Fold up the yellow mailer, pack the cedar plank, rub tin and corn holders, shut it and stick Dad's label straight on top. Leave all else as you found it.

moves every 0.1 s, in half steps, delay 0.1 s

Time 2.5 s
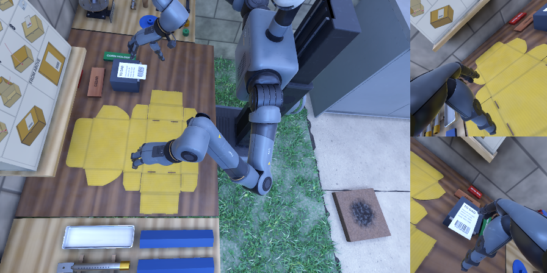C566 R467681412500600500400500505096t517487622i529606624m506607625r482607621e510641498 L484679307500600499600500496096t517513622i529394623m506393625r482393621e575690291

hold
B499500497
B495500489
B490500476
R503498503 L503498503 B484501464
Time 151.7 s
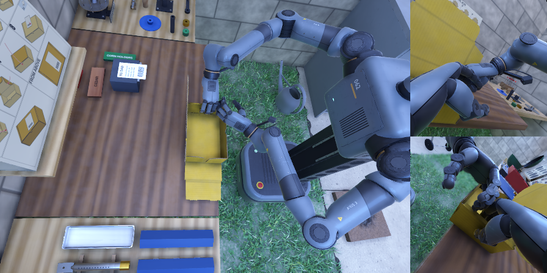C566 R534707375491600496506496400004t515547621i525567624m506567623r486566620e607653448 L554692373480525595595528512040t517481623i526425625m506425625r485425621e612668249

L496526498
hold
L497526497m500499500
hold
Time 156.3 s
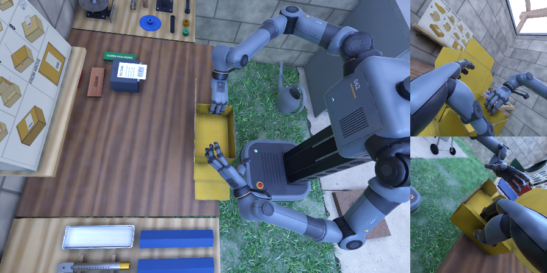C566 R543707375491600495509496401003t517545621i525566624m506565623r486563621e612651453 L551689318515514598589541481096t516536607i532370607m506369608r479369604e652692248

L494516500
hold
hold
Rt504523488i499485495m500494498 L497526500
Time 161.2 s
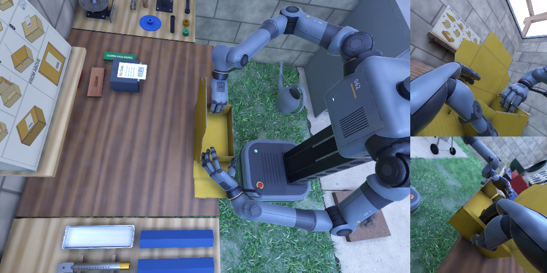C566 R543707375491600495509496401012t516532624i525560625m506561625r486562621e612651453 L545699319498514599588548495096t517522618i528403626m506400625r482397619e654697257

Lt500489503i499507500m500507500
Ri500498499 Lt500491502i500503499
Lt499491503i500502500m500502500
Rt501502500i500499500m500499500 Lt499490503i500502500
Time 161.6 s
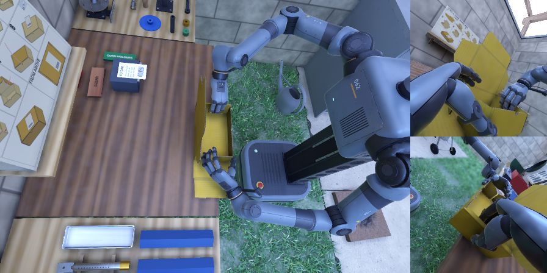C566 R543707375491599495509496401012t516532624i525560624m506561625r486562621e612651453 L545699319498514599587548495091t518516620i527411625m506407625r482398619e654697257

R497502500500502500500t501506500i500502501m500495500r500496500 Lt499490503i500502500m500501500
R496502498500506500500 L496516498t499489502i500503500m500501500
R494504497500510500500t500506500m500495500r500496500 L494518497t498490502
R496504496500510497500t501510497i500495499m500498499r500495500 L494520497t498493501i500499500
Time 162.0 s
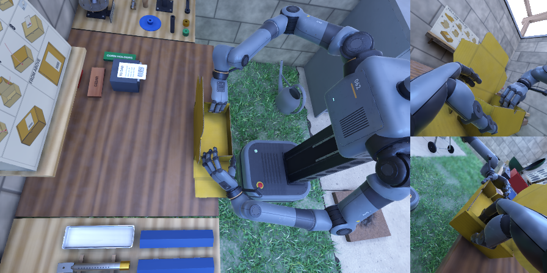C566 R543707375491599496506496400009t517535624i525562625m506559625r486559621e612651453 L546699319498514599587549495086t519513621i527413626m506408625r482397619e654697257

R495504494500510497500t503522491i499488496m500495497 Lt498498500i500497500m500499500
R492504494500508500500t505534483i499482493m500491495r500496498 Lt498500499i501495500m500498500
R495504494500506500500t505534482i499485493m500491495r500494498 L494518497t498502499i501495500m500497500
Rt505534483i499485494m500490496
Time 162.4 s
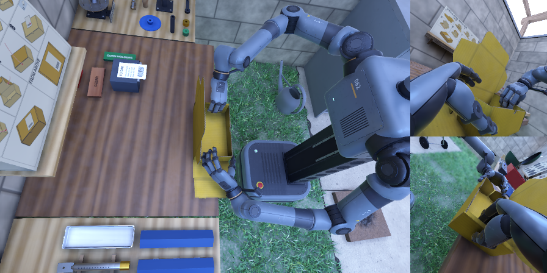C566 R542707375491600497500497400003t516537624i524557623m506557624r486558621e613651454 L545700319498515599587549495090t519515620i528410626m506407625r482398619e653697258

R496502493m500490495r500494498 L497518494t498495501i500501500m500501500
Rt506534483r501493497 Lt499489503i500506500m500503500
Lt499483504i499509500m500505500
Lt499485503
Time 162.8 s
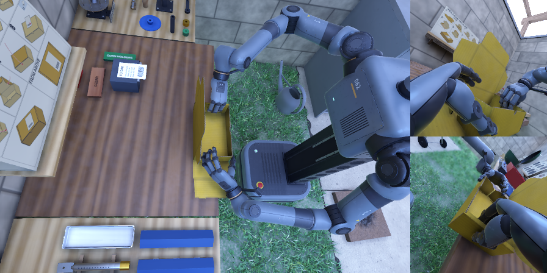C566 R542707375491600497499497400003t516537624i524556624m506557624r487557621e613651454 L545700319498514599587549495088t518514621i527411626m506408625r482398619e653697258

Lt499485504i500505500m500504500r501516502
Lt498492502i500499500m500501500
R497502497 Lt498496501i500497500
R497506497 Lt499497501i501495500m500498500
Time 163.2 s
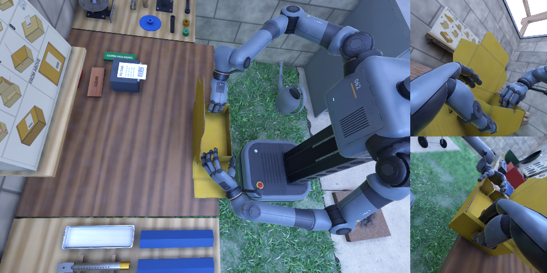C566 R542707375491600497499497400003t516537624i524556624m506557624r486557621e613651454 L545700319498515599587549494083t518513621i527415626m506411625r482398619e653697258

R497510497 Lt499498500i500496499
R497512497 Lt499499500i500496499m500498500
R496516498
R496522498 Lt499499500m500499500
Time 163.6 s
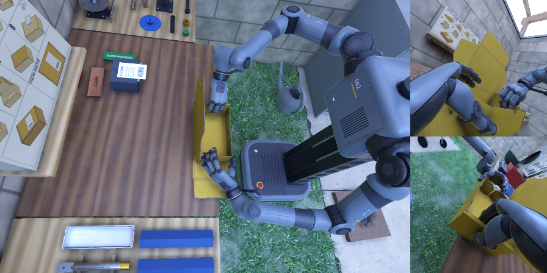C566 R542708375490599496499496400003t516537623i524556624m506557624r487557621e613652454 L545700319498514599587549495088t518514621i527410625m506409625r483399619e653697258

R497524500 Lt499500500i500499500m500499500
R497524500i499485493r500495498 Li500499500
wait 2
R496524498t503518493i499492497m500495498r500498499 Li500499500
Rt500499500i500500501m500499500r500499500
R497522497i500501500m500501500r500501500 Lt499500500
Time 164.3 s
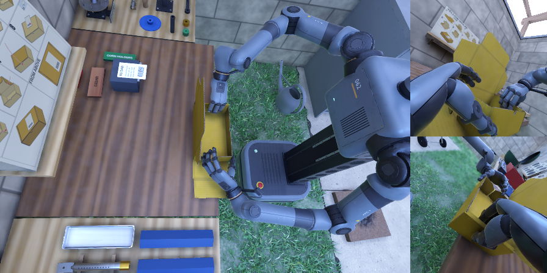C566 R542708375490599496499496400004t516536623i524556623m506557624r486558621e613652454 L545700319498514599587549495090t518516621i528409625m506409625r483400620e653697258

R497520497t500499500i500502500m500502500r500502500
R496508496t500499500i500502500m500503500r500503500
Rt500499499i500503500m500503500r500503500
R496502496t501492499i501510500m500510500r499508500 L500520497
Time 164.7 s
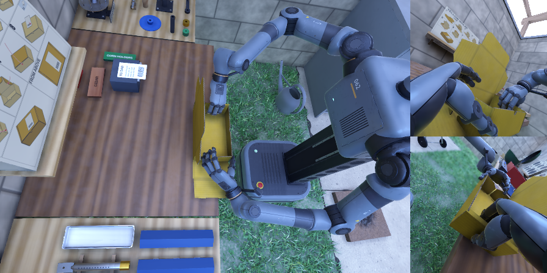C566 R542710374491600496499496400012t515532624i525559624m506560624r486560621e613653453 L545699319498514599587549495092t518517620i528409625m506409625r483401620e653697258

R496500496t502491499i501513500r499508500
Rt502492499i501514500
R497500497t501497500i501507500
Rt500501501i500499501m500501501
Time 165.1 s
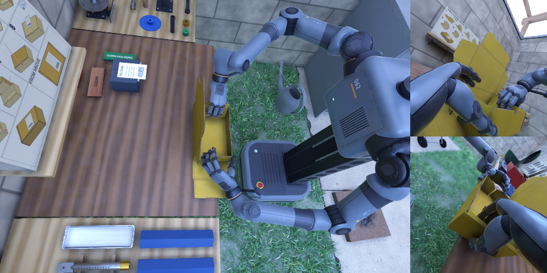C566 R542709373491600496499496400031t517523623i526573624m506569624r486568621e612653453 L545699319498514599587549495092t518517620i528409625m506409625r483401620e653697258

Ri499495501
hold
hold
hold
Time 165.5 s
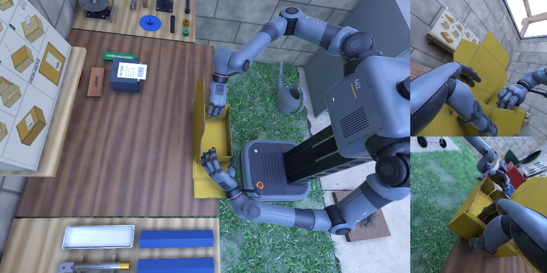C566 R542709373491600496499496400028t517525624i526569625m506570625r486568621e612653453 L545699319498514599587549495092t518517620i528409625m506409625r483401620e653697258

Ri500498500
hold
Ri500498499
Rm500499499
hold
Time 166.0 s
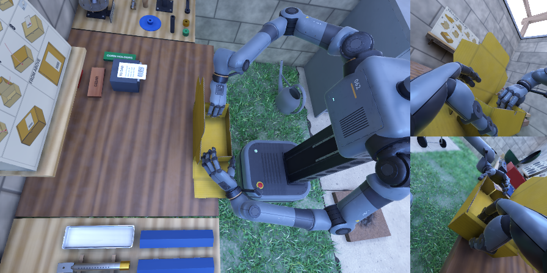C566 R542709373491600496499496400027t517525624i525568625m506569625r486568621e612653453 L545699319498514599587549495092t518517620i528409625m506409625r483401620e653697258

Rm500499500
Ri500498500
R493504498503498500500t500506499i500501500m500496500r500495500
R485504495506496500500m500495500
R483504494506496500500t500506500m500497500
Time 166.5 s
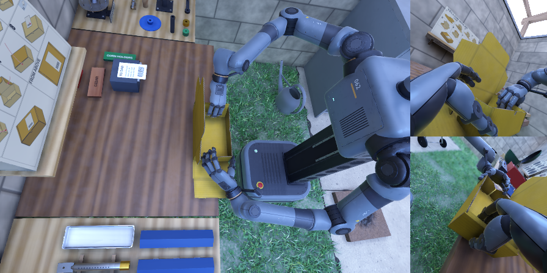C566 R541710373491600497499497400026t517526624i525568625m506568625r486568621e612653453 L545699319498514599587549495092t518517620i528409625m506409625r483401620e653697258

R489500497t500505499i500498500r500497500
R493498501499500499500t501519494i499490498m500496498
R493498501t503530487i499483495m500492496r500496499
R494498500497500500500t503532486i499483494m500491496r500494498
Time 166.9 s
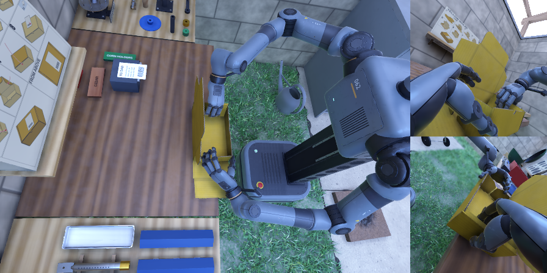C566 R539709374491600499501499400016t517532623i525564624m506565624r486564621e610653451 L545699319497514599587549495092t518517620i528409625m506409625r483401620e653697258

R496496496m500492497
R497496494497500500500t503523490i499489496 L500520497
R496496496497500500500m500494498
R494498497497500500500
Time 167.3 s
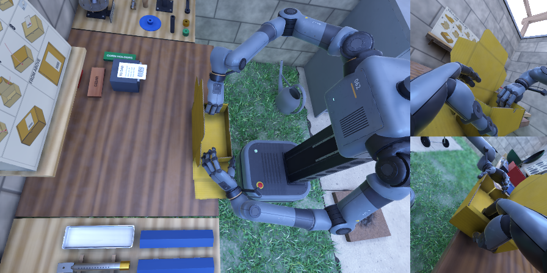C566 R539708374491600498501498400004t517539621i525559622m506560623r486561620e610653451 L545699318497515599587549495092t518517620i528409625m506409625r483401620e653697258

R494496497497500500500i499488496m500493498r500496499
R494496500 L500520500
Rm500493497
R496502498t503524489i499486494m500491496r500495498
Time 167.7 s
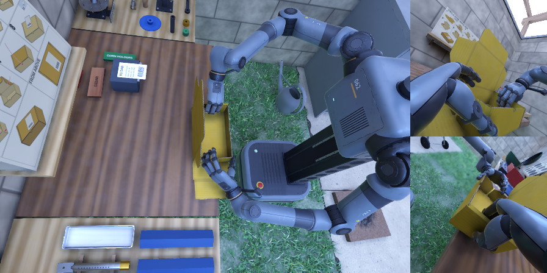C566 R539708374491600496501497400004t517540621i525559623m506560623r486561621e610652451 L545699318497514599587549495092t518517620i528409625m506409625r483401620e653697258

hold
hold
R496506498 Li500498500m500498500r501509501
R496510498 L501516499i501492499m500491500r500502502
R496512498 L508496500i501485498m500484499r500495501
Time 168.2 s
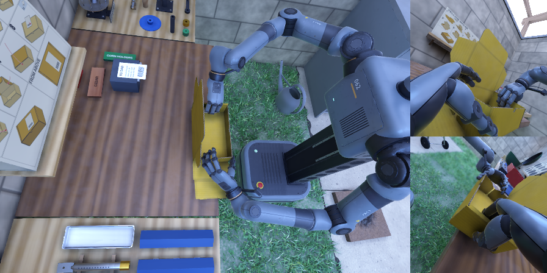C566 R539709374491600496501497400003t517539621i525559623m506560623r486561621e610653451 L545699318497514599587549495094t518516620i528406625m506406625r483400620e654697258

R496512498 L517474503i502485497m500484498r499491500e521486469
L531452512r499491499
R501500499t504524490i499486495m500490496 L541442517r499493499
L529462514r500498499
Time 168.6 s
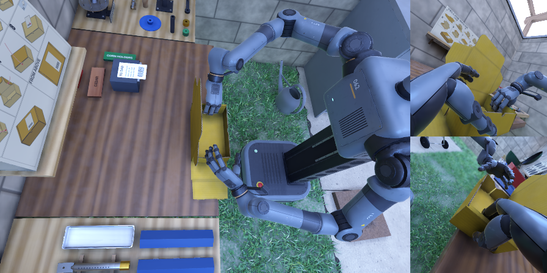C566 R538710374491600496501496400003t517539621i525559623m506560623r486561620e610653451 L551691321498514599589545496096t517516620i529391622m506391623r482390620e659694251

L510488505
hold
hold
hold
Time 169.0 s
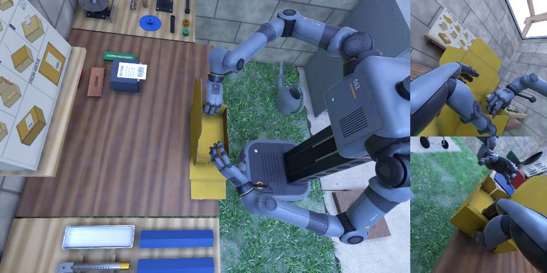C566 R538710374491600496501496400003t517540622i525559624m506560624r486560620e610653451 L552689321498514599589545496096t517516621i529391622m506390623r482390619e661694250

hold
R503498500
R503498500
Rt503523489i499485494m500489495
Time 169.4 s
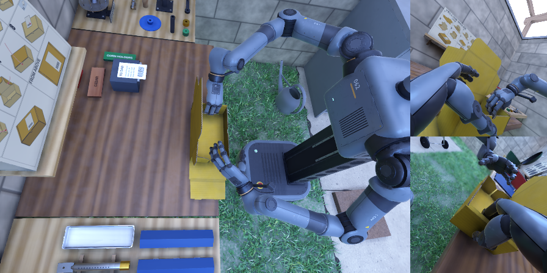C566 R539710374491600496501496400003t517540622i525559624m506560624r486560620e611653451 L552689321498514599589545496096t517516621i529391622m506390623r482390619e660694250

R501498501
hold
hold
R492500500 L502488526497494494500t500499500
R483500499 L506476550495490491500t500493503i499505503m500506502r501505502
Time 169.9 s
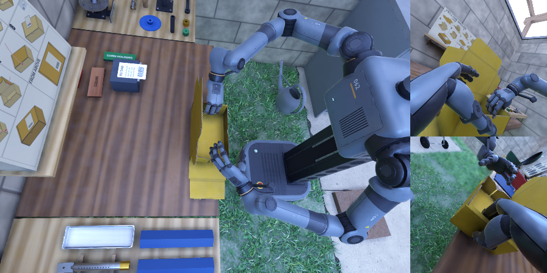C566 R538710374491600496501496400003t517540622i525559624m506559623r486560620e610653451 L552689322497514599589544496096t517516621i529391622m506390623r482390619e660693249

R480500499 L508474561493490490500t500489503i499510503m500511502r501511502
R482500501 L507478565495490489500i499511503e453436429
R489500500 L508482570497492491500t500492501i499508501m500510500r501510500e411398414
L509488568497494494500t500495500i499509500m500512500r501511500e376370424
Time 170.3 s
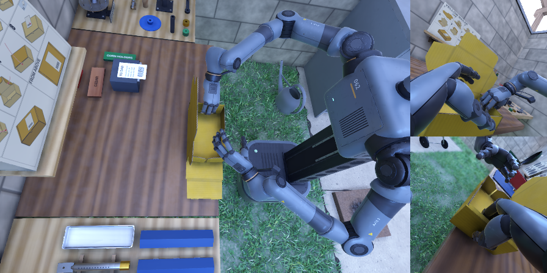C566 R534710374491600496501496400003t517540622i525559624m506559623r486560620e608654449 L554684336491518598593537501088t517505623i528401625m506400625r483400621e649679235

Rt502522490m500489494 L505496561496492493500t500491500i499511500m500512500r501512500
L504498560495490491500t500488500i499511500m500512500r501512500
L508496564495490491500t500488500i499512500m500512500r501512500
L509496565495492491500t500488500i499511500m500512500r501512500
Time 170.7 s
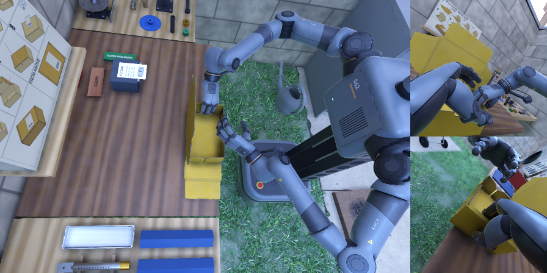C566 R534710374491600496501496400003t517540622i525559624m506559623r486560620e608654449 L555683349486521597594532507064t517495624i527414625m506414625r484414621e626660231

R500498500 L509496565495494491500t500489500i499510500m500505500r500505500
L508496564496494493500i500505500m500505500r500505500
L506498541496496496500t500497500i500503500
Lt500502500m500501500
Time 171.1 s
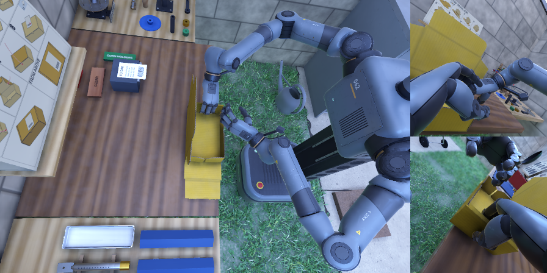C566 R534710374491600496501496400003t517539622i525559624m506559623r486560620e608654449 L557683363482525595596527511043t517483624i526424625m506423625r485423621e615658239

Lt500497500i500504500m500501500
L501498499t500499500i500501500
Rm500488493 Lt500496500i500502500m500501500
Lt499499500i500498500
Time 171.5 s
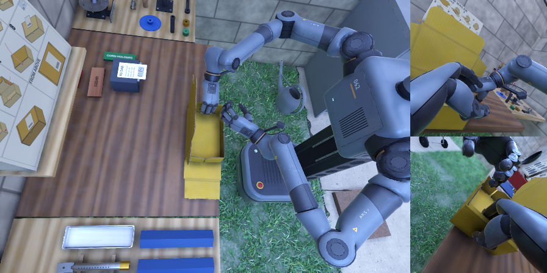C566 R534710374491600496501497400003t517539622i525559624m506559623r486560620e608654449 L557683363481526595596527511040t517482624i526427625m506425625r485425621e615658239

hold
R500500500 L499498501
hold
L500500500
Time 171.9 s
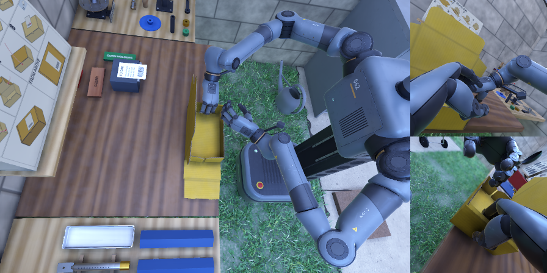C566 R534710374491600496501496400003t517539622i525559623m506559623r486559620e608654449 L557682363482526595596527511040t517481624i526425625m506425625r485425621e615658239

R500500500
R500500500
L495504518
L484516553500500497500
L480528566499498496500
